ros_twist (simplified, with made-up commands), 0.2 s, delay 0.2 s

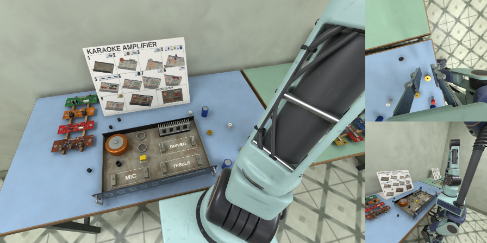R 180 -305 68, 0 0 -100, -100 -3 0, 32. Base. Camera -9 119 644, 58 -12 -81, -21 -98 0

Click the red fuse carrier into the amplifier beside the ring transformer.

twist: {linear: {x: 0.000, y: 0.000, z: 0.000}, angular: {x: 0.00, y: 0.00, z: 0.00}}
gripper: {position: 0.032}
cmd_vel: {linear: {x: 0.009, y: 0.151}, angular: {z: 0.00}}
